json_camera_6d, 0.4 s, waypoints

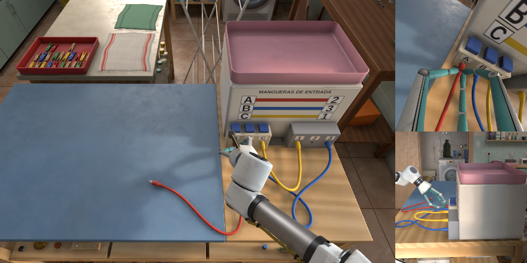R 141 62 867, 4 -10 99, 100 5 -3, 6, tips 0 -13 197, 6 7 197, 0 5 196. Camera 771, 0 -61 -79
{"arm": {"position": [0.141, 0.062, 0.867], "rotation": [0.046, -0.994, -0.103, 0.998, 0.049, -0.031], "gripper": 0.006, "thumb": [0.000, -0.013, 0.197], "index": [0.006, 0.007, 0.197], "middle": [0.000, 0.005, 0.196]}}

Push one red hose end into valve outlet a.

{"arm": {"position": [0.144, 0.050, 0.874], "rotation": [0.045, -0.992, -0.115, 0.998, 0.048, -0.030], "gripper": 0.052, "thumb": [0.000, 0.021, 0.182], "index": [-0.032, -0.018, 0.172], "middle": [0.034, -0.020, 0.172]}}
